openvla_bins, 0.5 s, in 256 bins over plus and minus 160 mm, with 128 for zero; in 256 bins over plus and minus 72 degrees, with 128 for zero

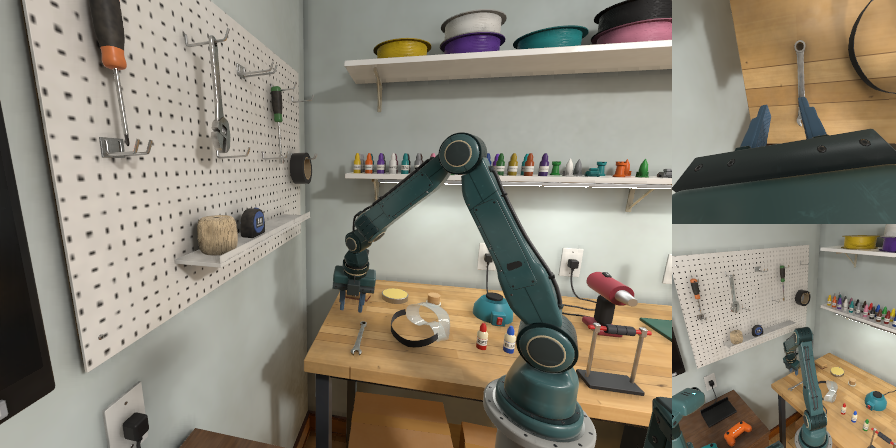R 44 232 876, -6 88 48, 99 10 -7, 40. Camera 509, 1 -98 -20

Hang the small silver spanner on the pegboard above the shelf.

144 172 144 123 139 124 93
